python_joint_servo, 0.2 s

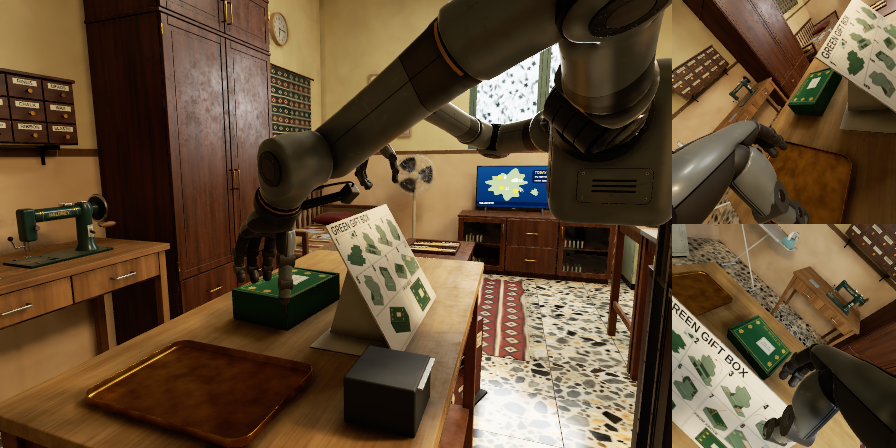R joints 57 67 -40 127 73 -93 58, 515 -150 338, -23 -4 -97, 96 15 -23, 57, tips 17 10 124, 27 83 124, 6 83 125, -16 84 121. L joints 47 108 -65 122 108 -24 -16, 515 362 208, 7 -4 -100, -82 56 -8, 80, tips 16 2 124, 28 -95 125, 6 -95 125, -17 -95 121. Torso joints 694. Camera 149 899 400, 42 -89 -15, -91 -43 -1
right.servo_j([0.993, 1.177, -0.694, 2.224, 1.270, -1.617, 1.010])
right.gripper.move(0.057)
right.move_thumb(0.017, 0.010, 0.124)
right.move_index(0.027, 0.083, 0.124)
right.move_middle(0.006, 0.083, 0.125)
right.move_ring(-0.016, 0.084, 0.121)
left.servo_j([0.812, 1.886, -1.136, 2.125, 1.878, -0.424, -0.286])
left.gripper.move(0.080)
left.move_thumb(0.016, 0.002, 0.124)
left.move_index(0.028, -0.095, 0.125)
left.move_middle(0.006, -0.095, 0.125)
left.move_ring(-0.017, -0.095, 0.121)
torso.move(0.694)

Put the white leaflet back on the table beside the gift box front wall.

right.servo_j([0.889, 1.333, -0.571, 2.263, 1.365, -1.570, 0.918])
right.move_thumb(0.017, 0.009, 0.124)
left.servo_j([0.812, 1.887, -1.136, 2.126, 1.875, -0.424, -0.283])
left.move_thumb(0.017, 0.002, 0.124)
